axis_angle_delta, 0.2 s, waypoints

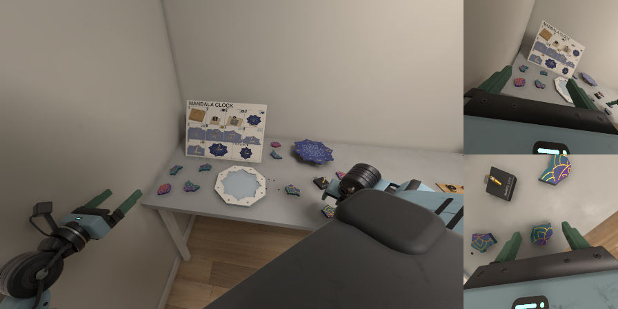R 266 -569 58, 13 -31 -94, -91 -41 1, 82. L 553 100 207, 72 -68 -15, -64 -73 25, 110. Base. Head -29 40. Camera 142 -41 603, 67 -37 -64, -48 -88 0

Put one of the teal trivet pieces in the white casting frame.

right position: 0.1 0.4 -1.5; rotation: 0.00 0.00 1.00 0.7; gripper: 7.4
left position: 0.0 0.0 0.0
